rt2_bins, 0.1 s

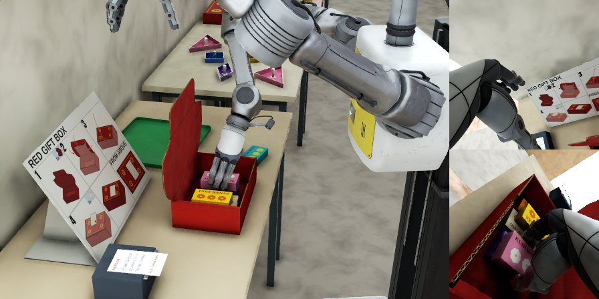R 457 -122 48, 30 -8 -95, 26 97 0, 51, tips 13 16 134, 25 83 135, 7 83 135, -11 83 131. L 628 60 543, 0 0 -100, -100 0 0, 104, tips 9 10 133, 25 -112 135, 6 -113 135, -11 -113 131. Base. Camera 533 1316 895, -5 -88 -46, -100 6 0

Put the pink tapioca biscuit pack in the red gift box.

0 128 128 127 128 128 128 129 128 128 128 128 128 128 128 128 128 128 128 128 128 128 128 128 128 128 0 128 128 128 128 128 128 128 128 128 128 128 128 128 128 128
